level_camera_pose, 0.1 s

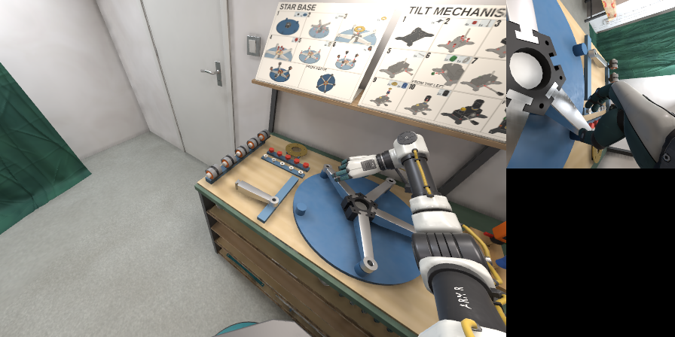R 370 495 505, -18 83 53, -97 -4 -26, 39, tips 15 20 124, 23 73 126, 7 74 125, -10 40 65, -22 39 59. Base. Head -13 35. Camera 608, 2 67 74, 100 -2 0
R592624376482583553403496474039t500500500i500500500m500500500r500500500l500500500 B500500500 E500500

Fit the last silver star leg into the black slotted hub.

R586621375488587548402496483038
